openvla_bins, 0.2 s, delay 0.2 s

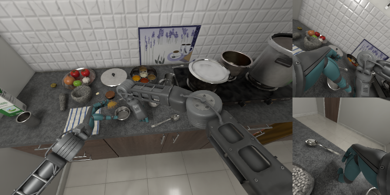R -3 110 701, 24 37 90, 35 83 -44, 13, tips 17 27 106, 17 67 108, 6 43 74, -10 40 66. L -175 57 573, 76 -18 62, 57 65 -51, 96, tips 15 9 124, 21 -102 126, 4 -103 125, -12 -104 122. Base. Camera 657, 0 -61 -79

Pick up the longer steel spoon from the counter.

132 130 127 128 128 128 35 128 128 128 128 128 128 128 128 128 128 128 128 128 128 128 128 128 128 255 128 128 128 128 128 128 128 128 128 128 128 128 128 128 128
